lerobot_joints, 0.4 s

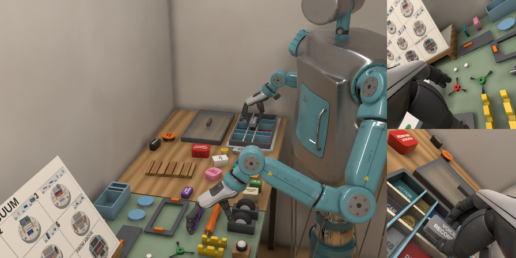R joints -49 7 54 128 49 -54 -7, 144 -511 850, 0 -1 -100, 88 -47 0, 25, tips 15 26 124, 23 65 126, 6 65 125. L joints 27 25 -20 107 17 -84 25, 524 239 907, 0 0 -100, -100 0 0, 96, tips 15 12 123, 21 -106 124, 4 -106 125. Torso joints 345. Base. Camera 758 1203 1668, -18 -89 -43, -98 21 -3
{"right_j1.pos": -49.0, "right_j2.pos": 7.4, "right_j3.pos": 54.1, "right_j4.pos": 127.8, "right_j5.pos": 48.8, "right_j6.pos": -54.3, "right_j7.pos": -7.2, "right_grip.pos": 26, "right_thumb_x.pos": 14.6, "right_thumb_y.pos": 25.6, "right_thumb_z.pos": 124.1, "right_index_x.pos": 23.2, "right_index_y.pos": 65.4, "right_index_z.pos": 125.5, "right_middle_x.pos": 6.2, "right_middle_y.pos": 65.0, "right_middle_z.pos": 125.4, "left_j1.pos": 27.2, "left_j2.pos": 25.1, "left_j3.pos": -19.5, "left_j4.pos": 107.2, "left_j5.pos": 17.4, "left_j6.pos": -83.6, "left_j7.pos": 24.6, "left_grip.pos": 100, "left_thumb_x.pos": 15.2, "left_thumb_y.pos": 12.0, "left_thumb_z.pos": 123.1, "left_index_x.pos": 21.2, "left_index_y.pos": -105.6, "left_index_z.pos": 124.2, "left_middle_x.pos": 4.1, "left_middle_y.pos": -106.2, "left_middle_z.pos": 125.3, "t1.pos": 344.7, "forward.pos": 0.0, "left.pos": 0.0, "turn_left.pos": 0.0}

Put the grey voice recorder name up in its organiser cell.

{"right_j1.pos": -48.9, "right_j2.pos": 9.3, "right_j3.pos": 53.2, "right_j4.pos": 124.4, "right_j5.pos": 52.7, "right_j6.pos": -53.1, "right_j7.pos": -9.7, "right_grip.pos": 10, "right_thumb_x.pos": 14.4, "right_thumb_y.pos": 35.7, "right_thumb_z.pos": 121.4, "right_index_x.pos": 22.7, "right_index_y.pos": 60.7, "right_index_z.pos": 124.4, "right_middle_x.pos": 6.5, "right_middle_y.pos": 59.5, "right_middle_z.pos": 124.1, "left_j1.pos": 27.2, "left_j2.pos": 25.2, "left_j3.pos": -19.5, "left_j4.pos": 107.2, "left_j5.pos": 17.5, "left_j6.pos": -83.5, "left_j7.pos": 24.6, "left_grip.pos": 100, "left_thumb_x.pos": 15.2, "left_thumb_y.pos": 11.9, "left_thumb_z.pos": 123.1, "left_index_x.pos": 21.2, "left_index_y.pos": -105.6, "left_index_z.pos": 124.3, "left_middle_x.pos": 4.1, "left_middle_y.pos": -106.1, "left_middle_z.pos": 125.3, "t1.pos": 344.7, "forward.pos": 0.0, "left.pos": 0.1, "turn_left.pos": 0.0}
